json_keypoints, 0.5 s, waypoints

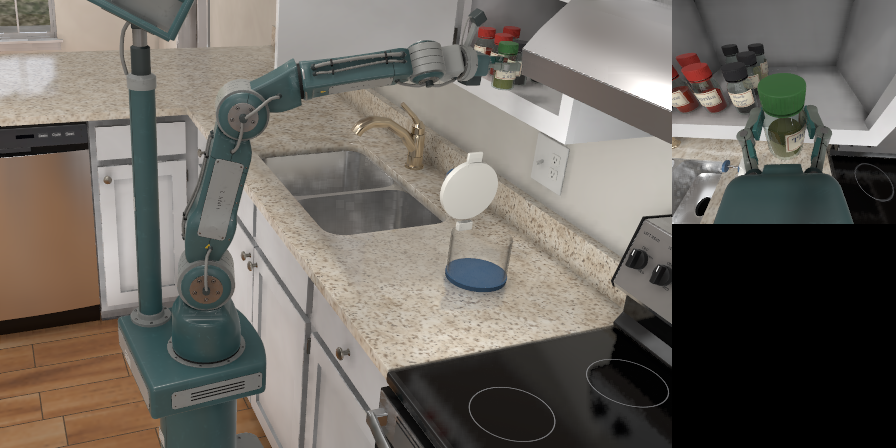R 615 -127 542, 100 1 -7, 1 -100 1, 44. Camera -442 -1406 930, 43 79 -43, 89 -45 6
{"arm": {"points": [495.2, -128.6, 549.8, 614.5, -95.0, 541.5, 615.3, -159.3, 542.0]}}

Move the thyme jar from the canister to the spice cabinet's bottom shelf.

{"arm": {"points": [575.0, -135.3, 541.2, 694.0, -104.6, 533.1, 695.5, -159.5, 533.4]}}
